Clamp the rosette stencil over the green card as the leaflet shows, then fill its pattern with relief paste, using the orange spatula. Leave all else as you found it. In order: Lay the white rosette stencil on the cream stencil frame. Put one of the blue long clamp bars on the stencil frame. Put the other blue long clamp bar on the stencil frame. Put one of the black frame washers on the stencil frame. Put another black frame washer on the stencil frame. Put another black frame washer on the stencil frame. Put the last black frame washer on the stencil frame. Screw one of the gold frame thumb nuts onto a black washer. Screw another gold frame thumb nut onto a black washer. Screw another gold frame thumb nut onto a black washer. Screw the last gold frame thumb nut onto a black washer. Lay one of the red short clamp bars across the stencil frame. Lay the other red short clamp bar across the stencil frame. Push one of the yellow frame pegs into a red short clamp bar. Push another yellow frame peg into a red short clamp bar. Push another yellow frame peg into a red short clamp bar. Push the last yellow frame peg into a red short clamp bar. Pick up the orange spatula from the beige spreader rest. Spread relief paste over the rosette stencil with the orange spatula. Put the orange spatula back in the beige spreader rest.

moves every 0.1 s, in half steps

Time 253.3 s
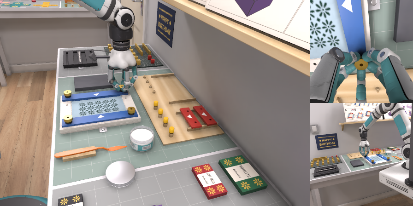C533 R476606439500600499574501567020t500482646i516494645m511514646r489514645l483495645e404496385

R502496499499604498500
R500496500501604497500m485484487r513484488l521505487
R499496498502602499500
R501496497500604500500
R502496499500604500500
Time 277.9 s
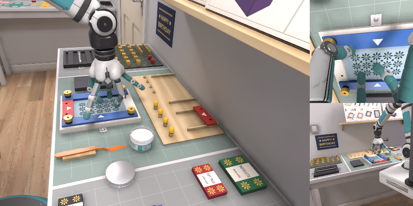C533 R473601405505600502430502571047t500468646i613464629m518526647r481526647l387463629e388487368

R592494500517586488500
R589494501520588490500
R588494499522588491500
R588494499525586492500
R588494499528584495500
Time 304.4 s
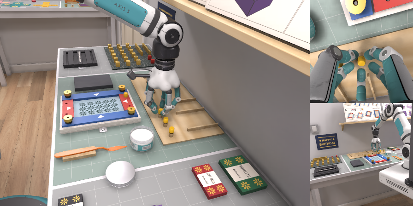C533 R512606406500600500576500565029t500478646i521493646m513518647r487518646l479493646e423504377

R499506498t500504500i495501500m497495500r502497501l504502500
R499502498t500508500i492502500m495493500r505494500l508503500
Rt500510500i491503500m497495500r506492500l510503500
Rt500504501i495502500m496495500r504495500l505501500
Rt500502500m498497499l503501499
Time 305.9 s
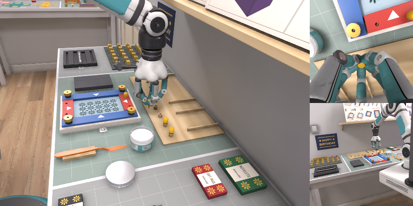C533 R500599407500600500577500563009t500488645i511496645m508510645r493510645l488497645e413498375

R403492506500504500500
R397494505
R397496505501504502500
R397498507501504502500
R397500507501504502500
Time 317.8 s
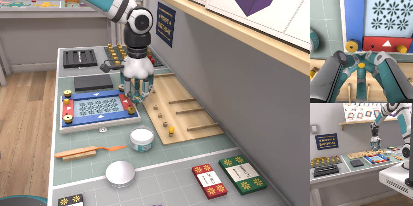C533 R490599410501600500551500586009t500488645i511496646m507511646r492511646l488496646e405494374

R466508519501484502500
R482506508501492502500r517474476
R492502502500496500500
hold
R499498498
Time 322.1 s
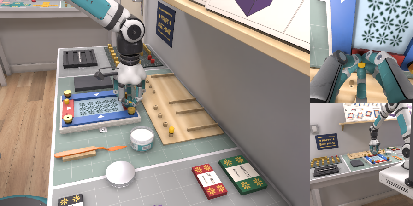C533 R486607413500600501543499590013t500487646i513496646m508512647r492512646l487495646e405494376

Rt500500499i500500499m500500499r500500499l500500499
Rt500500499i500500499m500500499r500500499l500500499
Rt500498499i502500499m501501499r499501499l498500499
Rt500493500i506498500m504505500r497504500l494498500
Rt500492501i507498500m504506500r496505500l493498500
Rt500495501i505498501m503504500r497504501l495499501
Rt500498501i503499501m502502500r498502501l497499501
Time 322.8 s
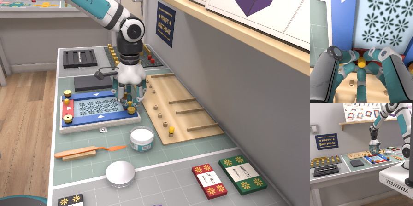C533 R486606413500600501543499590027t500479646i520493646m512518646r488517646l480493646e405494376

R499494498t500499501
R499488498
R504480492
R510474486
R525472473498498501500
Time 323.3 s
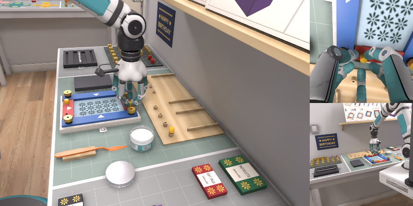C533 R487603412500600501543499590029t500478647i521493646m513518646r487518646l479493646e404493375

R540474460
R556484446
R568494436
R573504433
R573508433
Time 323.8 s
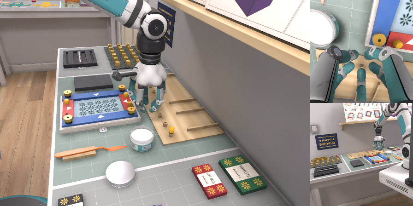C533 R503600397499600500543500590029t500478647i521493646m513518646r487518646l479493646e413497372

R572510435
R567508439501502497500
R554508451
R539508465
R521508481
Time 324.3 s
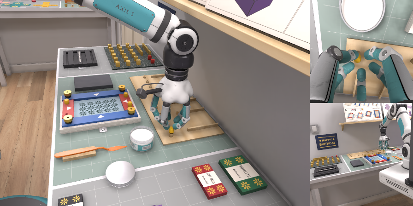C533 R520603383499600501543499590029t500478647i521493646m513518646r487518646l479493646e425505368

R508508491
hold
hold
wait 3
R498498501
hold
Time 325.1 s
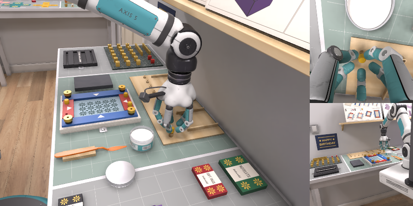C533 R521604382500600501543499590029t500478647i521493646m513518646r487518646l479493646e426506368

hold
hold
R497504499
R496510499
R496512501
R498508501t500502500i499500500r501499500l501501500
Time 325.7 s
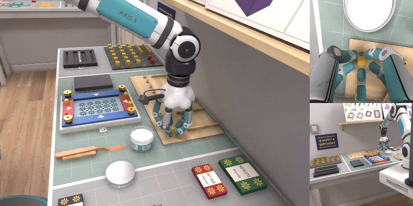C533 R521606382500600501543499590029t500478647i521493646m513518646r487518646l479493646e427506368

R497506499t500505500i496502500m498497500r503496500l504502500
Rt500509500i493503500m496494500r505493500l508503500
R497500499t500505500i491503500m494491500
Rt500505500i495501500m497496500r503495500
Rt500504500i495501500m497496500r503496500l505501500
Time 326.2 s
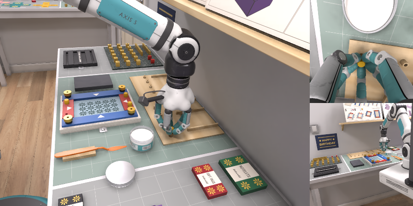C533 R521607382500600501543499590014t500486647i514495647m509512647r491512647l486495647e427506368

Rt500507497i491503495m495493495r506492495l509503495
Rt500518487i474509480m484478481r516478480l526508480
R500494500t500526480i465512469m479471470r522470468l535511469
R498486501t500522484i469510475m482474476r519473474l530510475
R494476500t500524482i466511470m480472471r521470469l533512471
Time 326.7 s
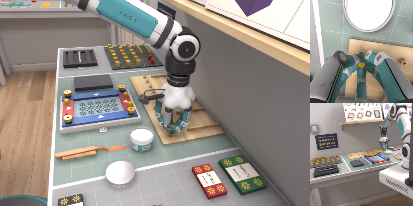C533 R520605382500600501543499590009t500488646i512496646m508511645r493511646l488496646e427506368

R487470500t500526480i464512467m478470468r522469466l535512468
R470470503498498501500t500526479i464513465m478470467r522468465l535512466
R448472508498496501500t500527479m478469467
R425480513500494500500m478469466r522467464l536513466
R409488516500494500500t500528477i462513462m477467463r523466461l537513463
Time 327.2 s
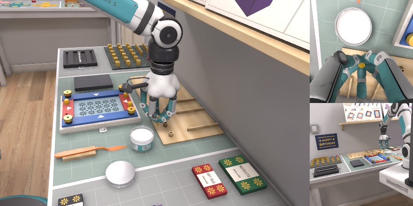C533 R507599384500600500540500592009t500489645i511496646m507511645r493511646l489496645e416498368

R399492517500494500500
R397494518500492500500
R394496517501492502500i462513461m477467462r524466460
R394498517501492502500r524465459l538513462
R396498516501492502500i462514461
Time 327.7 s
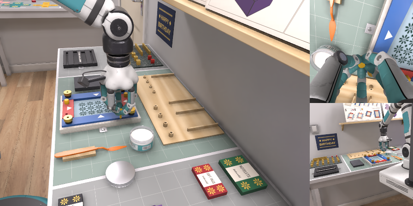C533 R478598389500600500534500594009t500489645i511496645m508511645r493511646l489496645e393489366

R396500516501492502500l538514462
R396500516501494502500
R396500516501494502500i461514460m476466461r524465458
R399502517501492502500
R402506516500492500500
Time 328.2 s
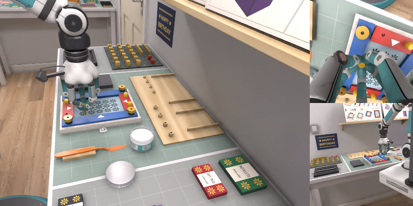C533 R450599394500600500527500596009t500489645i511496645m507511645r493511646l489496645e371485360

R416508514500494500500
R434508510501496502500
R460506506
R480504502501498502500
hold
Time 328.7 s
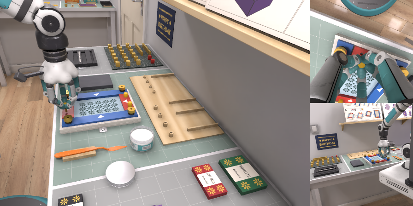C533 R437601396500600500524500597009t500489645i511496645m507511645r493511646l489496645e360486354

hold
R500500500
hold
hold
R501502497
R501506497
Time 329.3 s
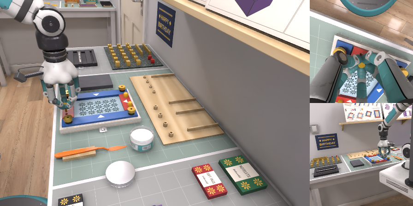C533 R437601396500600500524500597009t500489645i511496645m507511645r493511646l489496645e360486354

R499510498
R499512498
R502508499i462515461m477466461l537515462
R502504499
R502502499r523464457
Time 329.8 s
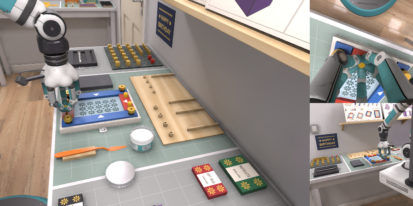C533 R437603396500600500524500597009t500489645i511496645m508511645r493511646l489497645e362486355

R501504497
R501506497
R501508497
hold
hold
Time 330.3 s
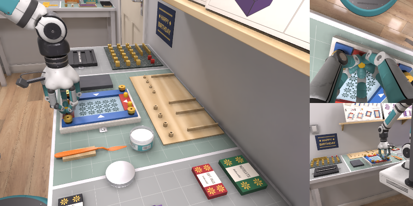C533 R437605396500600500524500597009t500489645i511496645m508511645r493511646l489497645e363486356

Ri462515460m477466460l538515461
R500500500
R500502500
R500506500
R499512498
R499516498i461516459r524464456
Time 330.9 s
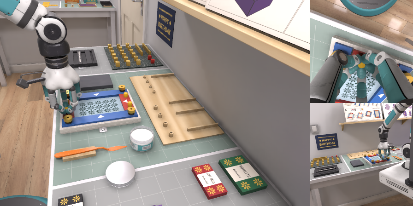C533 R437606396500600500524500597009t500489645i511496645m507511645r493511646l489497645e363486356

R499522498
R499524498m476465459
R500524500t500530475i460513459m476466460r525465458l540512459
R500522500
R500522500501500502500
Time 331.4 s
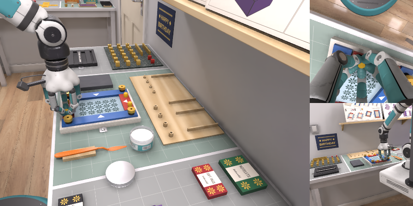C533 R437607396501600500524500597009t500489645i511496645m507511645r493511646l489496645e365485357

hold
hold
R499508498
R499496498
R500496500
